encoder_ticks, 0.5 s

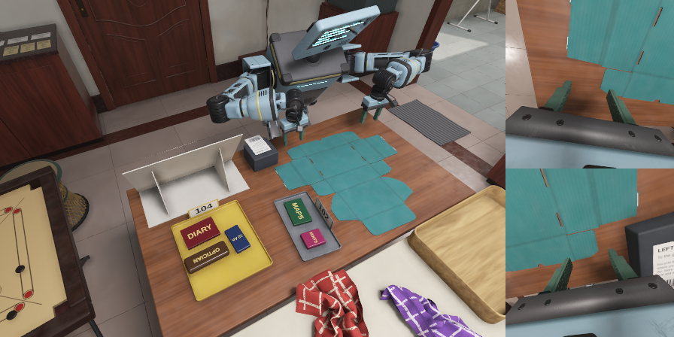R joints 133 50 -80 119 103 -97 66, 452 -202 92, -1 7 -100, 8 -99 -7, 67. L joints 145 51 -94 125 106 -90 76, 427 200 90, 0 -3 -100, 4 -100 4, 66. Torso joints 249. Base. Camera 1304 -646 916, -66 20 -73, 30 95 -2
3560,2622,1135,3404,3216,945,2795,67,3700,2631,982,3467,3256,1020,2911,66,249,0,0,2048

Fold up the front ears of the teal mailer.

3489,2636,1078,3431,3122,1020,2792,44,3626,2540,929,3482,3157,1126,3031,44,250,0,0,2048
